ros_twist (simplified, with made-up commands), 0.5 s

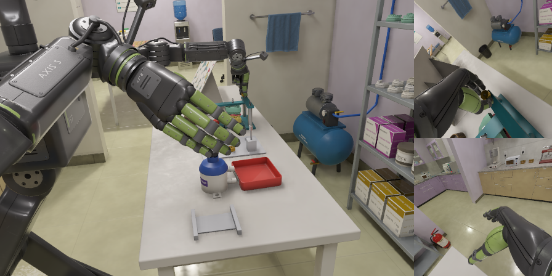R 418 -344 328, 73 18 -66, 24 -97 0, 96, tips 15 -12 123, 21 106 124, 4 106 125, -13 107 122, -28 104 102. L 654 482 123, 0 1 -100, -34 -94 -1, 23, tips 23 -28 125, 17 -69 125, -1 -62 126, -9 -42 62, -21 -41 56. Base. Camera 355 -784 497, 9 91 -41, 99 -13 -6

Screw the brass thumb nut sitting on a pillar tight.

right_twist: {linear: {x: 0.000, y: 0.000, z: 0.000}, angular: {x: 0.00, y: 0.00, z: 0.00}}
right_gripper: {position: 0.096}
right_thumb: {thumb_x: 0.000, thumb_y: 0.000, thumb_z: 0.000}
right_index: {index_x: 0.000, index_y: 0.000, index_z: 0.000}
right_middle: {middle_x: 0.000, middle_y: 0.000, middle_z: 0.000}
right_ring: {ring_x: 0.000, ring_y: 0.000, ring_z: 0.000}
right_little: {little_x: 0.000, little_y: 0.000, little_z: 0.000}
left_twist: {linear: {x: 0.000, y: 0.000, z: 0.000}, angular: {x: 0.00, y: 0.00, z: 0.00}}
left_gripper: {position: 0.002}
left_thumb: {thumb_x: -0.015, thumb_y: -0.024, thumb_z: -0.005}
left_index: {index_x: 0.004, index_y: 0.022, index_z: -0.003}
left_middle: {middle_x: 0.008, middle_y: 0.009, middle_z: -0.002}
left_ring: {ring_x: 0.000, ring_y: 0.000, ring_z: 0.000}
left_little: {little_x: 0.000, little_y: 0.000, little_z: 0.000}
cmd_vel: {linear: {x: 0.000, y: 0.000}, angular: {z: 0.000}}
